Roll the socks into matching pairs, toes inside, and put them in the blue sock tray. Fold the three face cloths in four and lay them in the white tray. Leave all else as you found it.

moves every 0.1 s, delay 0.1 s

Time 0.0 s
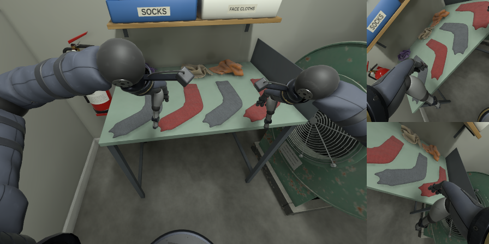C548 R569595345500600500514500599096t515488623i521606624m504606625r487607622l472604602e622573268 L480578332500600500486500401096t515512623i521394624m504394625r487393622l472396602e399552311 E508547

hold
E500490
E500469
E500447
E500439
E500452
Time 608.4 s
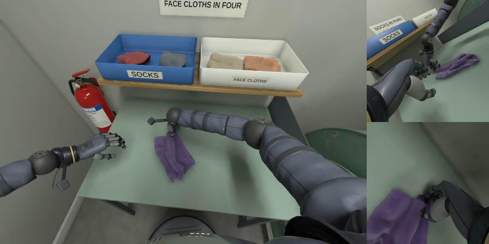C552 R483669361503598482482518597034t515522624i521571625m504571625r487572621l472574609e556595311 L431639319540587530431550448041t515481625i521425625m504425625r488425622l473423609e362574232 E494552

R504503499504488501500i501503501
R504503499508488502500
R504504498510491503500
R503504498509494503500i500502500
R502504498507497503500
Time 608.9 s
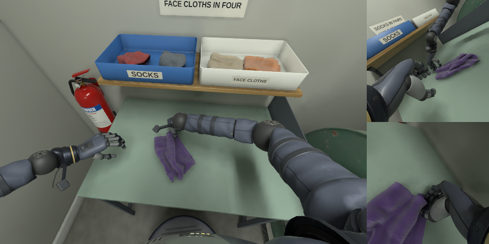C552 R484670361501600497464503593034t515522624i521572626m504571626r487572621l472574609e563597309 L431639319540587530431550448041t515481625i521425625m504425625r488425622l473423609e362574232 E494552

R501503499504499502500
hold
Ri500501500m499500500
hold
Rt500504500i500497500m500496500r500496500l500496500
Rt500505500i500495500m500495500r500495500l500495500
R500503501m500494500l500495500
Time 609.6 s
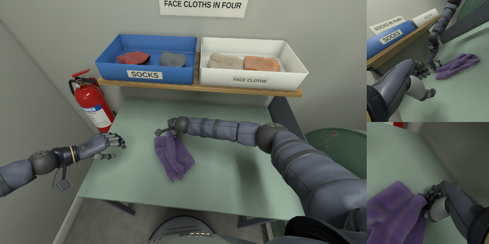C552 R484670361500600500464500593030t515524624i521570625m504569626r487569621l472571609e565598308 L431639319540587530431550448041t515481625i521425625m504425625r488425622l473423609e362574232 E494552

R500503502t500505500i500495500m500494500r500495500l500495500
R500503502t500505500i500495500m500495500r500495500l500495500
R500503502t500505500i500495500m500494500r500495500l500495500
Rt500505500i500495500m500494500r500495500l500495500
R500503501t500505500i500495500m500494500r500495500l500494500
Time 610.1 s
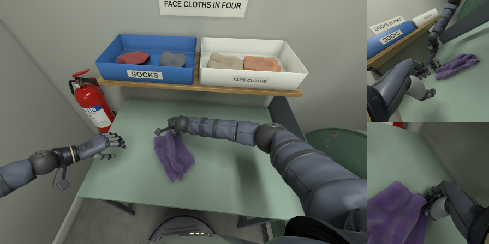C552 R484670362500600500464501593017t515529625i521562625m504560626r487562621l472564609e564597309 L431639319540587530431550448041t515481625i521425625m504425625r488425622l473423609e362574232 E494552

R500503502t500506500i500495500m500494500r500495500l500495500
R500503502t500506500i500495500m500494500r500495500l500494500
R500503502t500506499i500495500m500494499r500495500l500494500
Rt500507499i500495500m500494499r500495500l500494500
R500503501t500507499i500495500m500494499r500495500l501494500
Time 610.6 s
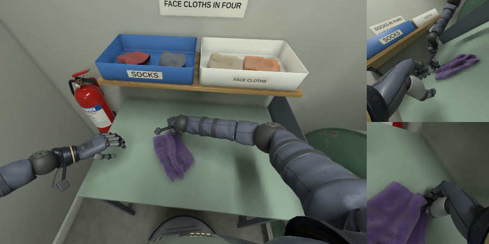C552 R483670363500600499463501593004t515535625i521554626m504552625r487553622l472554609e563597309 L431639319540587530431550448041t515481625i521425625m504425625r488425622l473423609e362574232 E494552

R501503501t500502500i500495500m500495500r500495500l501494500
Ri500494499m500495500r500495500
R501503500t501506499i500496499m501498499r500496500
Rt502521493i499491496m501495497
Rt504535486i499484493m501491495
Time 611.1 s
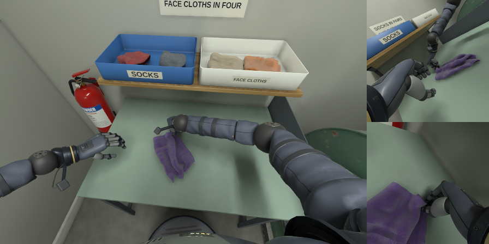C552 R483670363500600500463501593001t514535625i520552626m504550626r487547622l473549609e563597309 L431639319540587530431550448041t515481625i521425625m504425625r488425622l473423609e362574232 E494552

Rt506543478i498478489m501488493
hold
hold
R501502500
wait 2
R501499500
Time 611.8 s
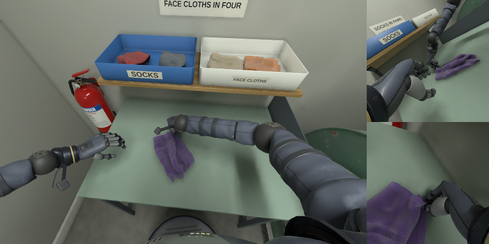C552 R483670363500600500463500593000t515537625i521552626m505550626r487547622l473549609e563597309 L431639319540587530431550448041t515481625i521425625m504425625r488425622l473423609e362574232 E494552

R503495499e505495503
R504490499501500500500
R505486499502500501500
R506485497502500501500
R507485497502500501500
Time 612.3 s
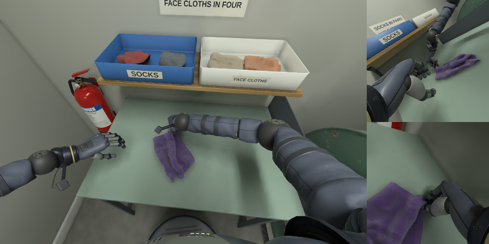C552 R486664362500600502464498593000t515538625i521552626m505550626r487547622l473549609e568595309 L431638319540587530431550448041t515481625i521425625m504425625r488425622l473423609e362573231 E494552

R506486495503500501500 L500500500
R507487495503500501500
R506490494502500501500
R505493496502500501500
hold
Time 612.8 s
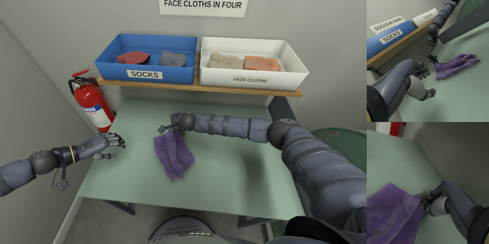C552 R488658360498600506464494593000t515538625i521552626m505550626r487547622l473548609e574594308 L431638319540587530431550448041t515481625i521425625m504425625r488425622l473423609e362574231 E494552

hold
hold
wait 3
R500499500
hold
R502496495
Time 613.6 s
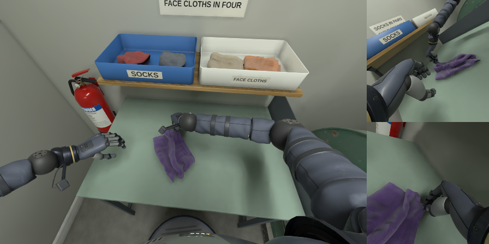C552 R489658360498600506463493593000t515538625i521552626m505550626r487547622l473549609e574593308 L431638319540587530431550448041t515481625i521425625m504425625r488425622l473423609e362574231 E494552

R506492488502498501500
R509485480504497502500e522496494
R512479474505497503500e527495492
R512474472506496503500e528494491
R511473473506496503500e526494491
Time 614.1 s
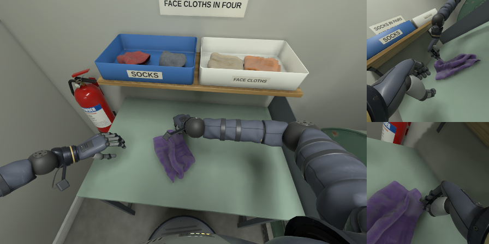C552 R493649350493599514459485590000t515538625i521552626m505550626r487547622l473549609e585592305 L431639319540587530431550448041t515481625i521425625m504425625r488425622l473423609e362574231 E494552

R508472475506496502500
R506470478505496502500
R504468480505496503500
R504466481505496503500
R503465481505496503500e513487498
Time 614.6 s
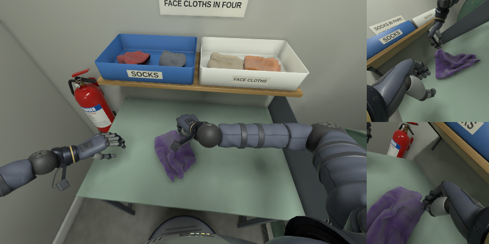C552 R496632338487596523454473585000t515538625i521552626m505550626r487547622l473548609e595588301 L431638319540587530431550448041t515481625i521425625m504425625r488425622l473423609e362574231 E494552

R503464483505497503500
R502463486504497503500
R502462488504496502500
R502462491505496502500
R502463494505496503500e508482502
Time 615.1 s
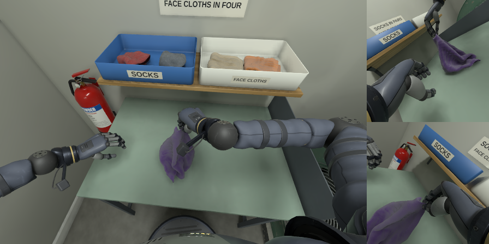C552 R498610331480593532450463578000t516538625i521552626m505550626r487547622l473548609e601581301 L431639319540587530431550448041t515481625i521425625m504425625r488425622l473423609e362574231 E494552

R501462495505496504500e508480502
R501462496504496504500
R501462496504496503500
R501461497505496503500
R501461498505496503500
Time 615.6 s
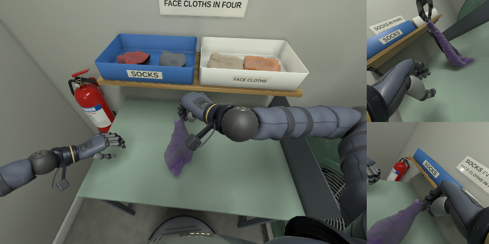C552 R498592329473589537447454571000t516538625i521552626m505550626r487547622l473548609e605571302 L431638319540587530431550448041t515481625i521425625m504425625r488425622l473423609e362574231 E494552

R501461498504496503500e506478500
R501466498504497503500e507481499
R500474499503498503500e505487499
R500485500
hold
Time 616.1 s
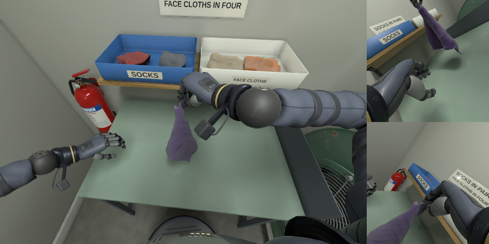C552 R498576329467585541446447566000t516538625i521552626m505550626r487547622l473548609e607563302 L431639319540587530431550448041t515481625i521425625m504425625r488425622l473423609e362574232 E494552

R500499501
hold
hold
hold
hold
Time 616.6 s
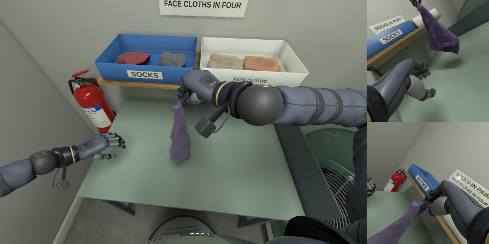C552 R498576329467585541446447566000t516538625i521552626m505550626r487547622l473548609e607563302 L431639319540587530431550448041t515481625i521425625m504425625r488425622l473423609e362574231 E494552

hold
hold
hold
hold
hold
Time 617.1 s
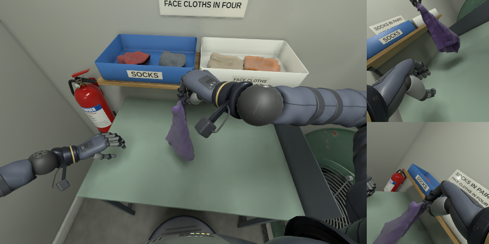C552 R498576329467585541446448566000t516538625i521552626m505550626r487547622l473548609e607563302 L431639319540587530431550448041t515481625i521425625m504425625r488425622l473423609e362574231 E494552

hold
hold
hold
hold
hold
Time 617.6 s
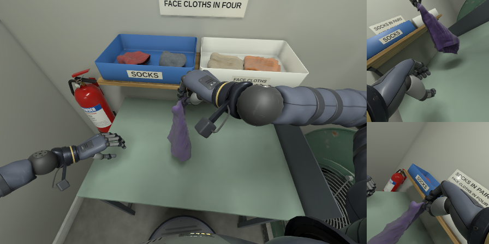C552 R498576329467585541446448566000t516538625i521552626m505550626r487547622l473548609e607563302 L431639319540587530431550448041t515481625i521425625m504425625r488425622l473423609e362574231 E494552

hold
hold
hold
hold
hold
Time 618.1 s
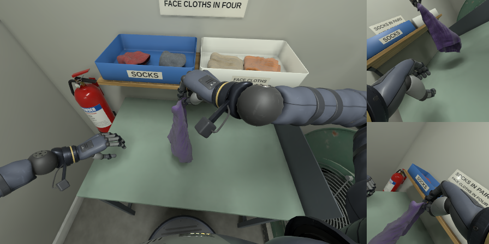C552 R498576329467585541446448566000t516538625i521552626m505550626r487547622l473548609e607563302 L431639319540587530431550448041t515481625i521425625m504425625r488425622l473423609e362574231 E494552

hold
hold
hold
hold
hold
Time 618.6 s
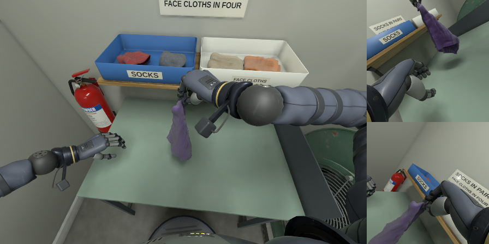C552 R498576329467585541446448566000t516538625i521552626m505550626r487547622l473548609e607563302 L431639319540587530431550448041t515481625i521425625m504425625r488425622l473423609e362574231 E494552

hold
hold
hold
hold
hold
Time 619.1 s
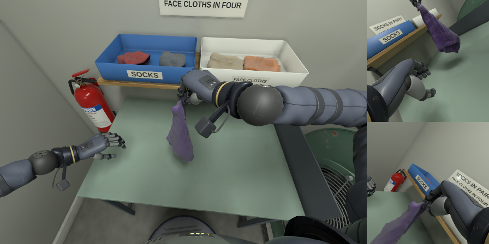C552 R498576329467585541446448566000t516538625i521552626m505550626r487547622l473548609e607563302 L431639319540587530431550448041t515481625i521425625m504425625r488425622l473423609e362574231 E494552

hold
hold
hold
hold
hold
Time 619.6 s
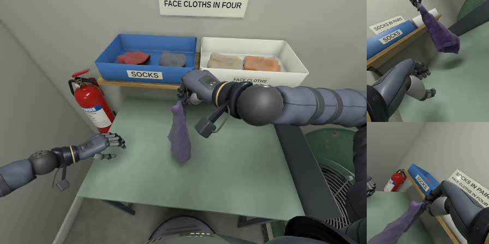C552 R498576329467585541446448566000t516538625i521552626m505550626r487547622l473548609e607563302 L431639319540587530431550448041t515481625i521425625m504425625r488425622l473423609e362574231 E494552

hold
hold
hold
hold
hold
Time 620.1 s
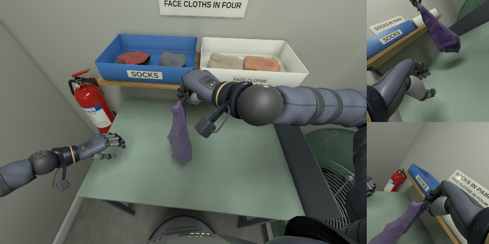C552 R498576329467585541446448566000t516538625i521552626m505550626r487547622l473548609e607563302 L431639319540587530431550448041t515481625i521425625m504425625r488425622l473423609e362574231 E494552

hold
hold
hold
hold
hold
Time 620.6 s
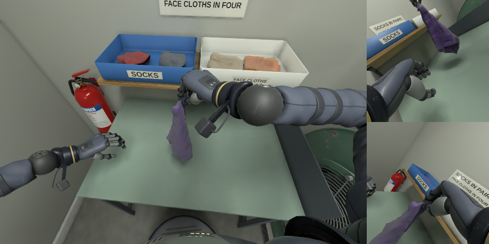C552 R498576329467585541446448566000t516538625i521552626m505550626r487547622l473548609e607563302 L431639319540587530431550448041t515481625i521425625m504425625r488425622l473423609e362574231 E494552

hold
hold
hold
hold
hold
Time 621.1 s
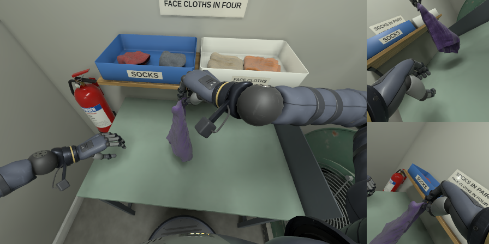C552 R498576329467585541446448566000t516538625i521552626m505550626r487547622l473548609e607563302 L431639319540587530431550448041t515481625i521425625m504425625r488425622l473423609e362574231 E494552

hold
hold
hold
hold
hold
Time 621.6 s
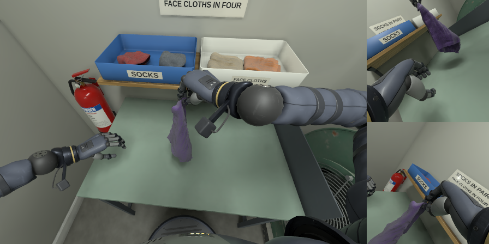C552 R498576329467585541446448566000t516538625i521552626m505550626r487547622l473548609e607563302 L431639319540587530431550448041t515481625i521425625m504425625r488425622l473423609e362574231 E494552

hold
hold
hold
hold
R500500500499496498500
R500500500498492496500
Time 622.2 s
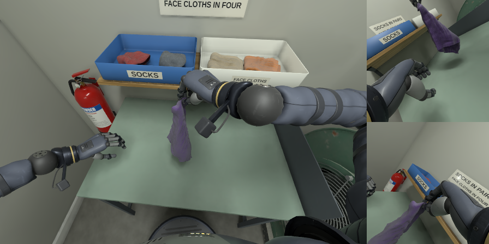C552 R498576329467586539444449565000t516538625i521552626m505550626r487547622l473548609e607563301 L431639319540587530431550448041t515481625i521425625m504425625r488425622l473423609e362574231 E494552

R501499500496489494500
R501500500494486493500
R501500501494485492500
R500499500494485492500
R500499500494485492500
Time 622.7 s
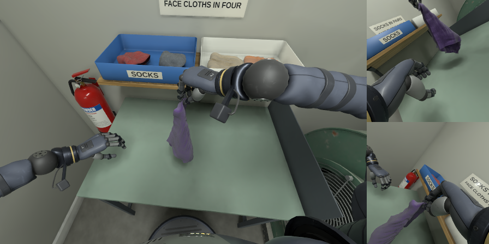C552 R498577329471593523424463553000t516538625i521552626m505550626r487547622l473548609e610555299 L431639319540587530431550448041t515481625i521425625m504425625r488425622l473423609e362574231 E494552

R500500500494485492500
R499500500495485492500
R499500500495485492500
R500500500496485491500
R500500499498485491500
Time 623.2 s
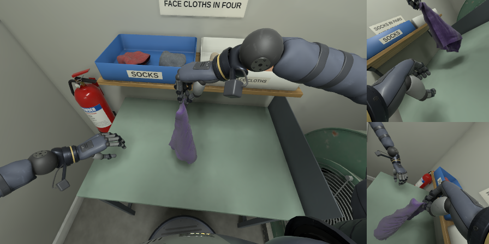C552 R498577328481598508408480532000t516539625i521552626m505549626r487547622l473548609e607551303 L431639319540587530431550448041t515481625i521425625m504425625r488425622l473423609e362574231 E494552

R499500498499484492500
R499500498500484492500e486495510
R500500499500484491500
R500501499500484491500
R499501499500484492500
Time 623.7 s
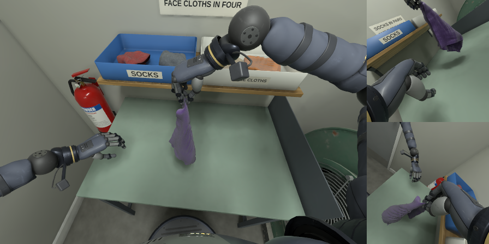C552 R499577327495600504400495504000t516539625i521552626m505549626r487547622l473548609e600549308 L431638319540587530431550448041t515481625i521425625m504425625r488425622l473423609e362573231 E494552

R499501499501484492500
R499500499501484491500
R499500499500485491500
R499501498500485491500e482492509
R500501498500485492500
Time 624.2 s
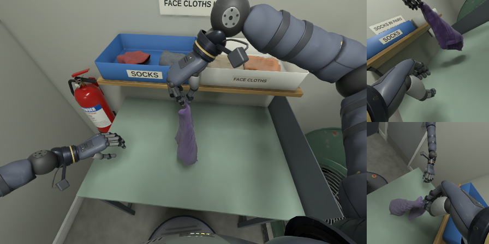C552 R499578326511599506405512472000t516539625i521552626m505549625r487547622l473548609e590547313 L431639319540587530431550448041t515481625i521425625m504425625r488425622l473423609e362574231 E494552

R500500499500488494500
R500500499500491495500
hold
hold
hold
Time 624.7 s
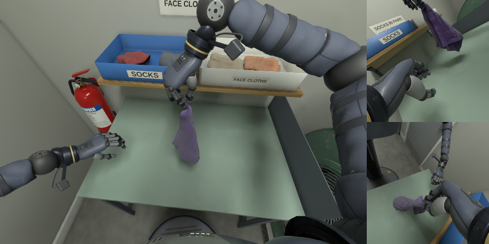C552 R499578326516598507409518462000t516539625i521552626m505549625r487547622l473548609e586545315 L431639319540587530431550448041t515481625i521425625m504425625r488425622l473423609e362574231 E494552

hold
hold
hold
hold
hold
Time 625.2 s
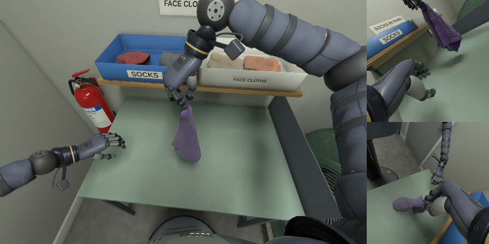C552 R499578326516598507409518462000t516539625i521552626m505549625r487547622l473548609e586545315 L431639319540587530431550448041t515481625i521425625m504425625r488425622l473423609e362574231 E494552

hold
hold
hold
hold
hold
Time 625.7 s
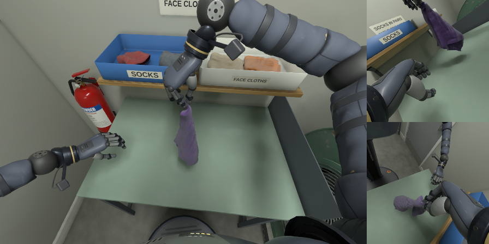C552 R499578326516598507409518462000t516539625i521552626m505549625r487547622l473548609e586545315 L431639319540587530431550448041t515481625i521425625m504425625r488425622l473423609e362574231 E494552

hold
hold
hold
hold
hold
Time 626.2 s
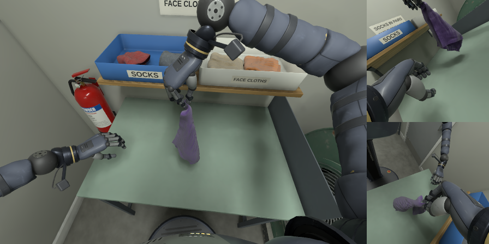C552 R499578326516598507409518462000t516539625i521552626m505549625r487547622l473548609e586545315 L431639319540587530431550448041t515481625i521425625m504425625r488425622l473423609e362574231 E494552

hold
hold
hold
hold
hold
